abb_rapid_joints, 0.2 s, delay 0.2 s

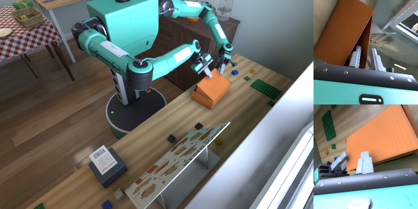R joints 89 -2 -99 99 -129 67 -56, 521 227 129, 49 37 -79, -8 -88 -46, 0. L joints 10 75 -33 107 162 -34 5, 533 317 96, 48 -86 -19, 36 -1 93, 24. Torso joints 532. Base. Camera 921 -489 804, -50 40 -77, 64 77 -2
T_ROB_R: MoveAbsJ [89.5,-2.3,-99.4,99.0,-129.2,67.2,-55.8], vmax, fine, tool0;
T_ROB_R: g_MoveTo 0.0;
T_ROB_L: MoveAbsJ [9.5,74.7,-32.8,107.4,162.4,-33.7,5.0], vmax, fine, tool0;
T_ROB_L: g_MoveTo 23.9;
Set_torso [531.6];
Set_base [0.0,0.0,0.0];

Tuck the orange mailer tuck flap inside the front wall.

T_ROB_R: MoveAbsJ [87.3,-2.6,-101.4,99.4,-132.2,66.8,-53.8], vmax, fine, tool0;
T_ROB_L: MoveAbsJ [8.3,71.8,-24.0,100.6,150.4,-48.4,8.0], vmax, fine, tool0;
T_ROB_L: g_MoveTo 23.8;
Set_torso [530.7];
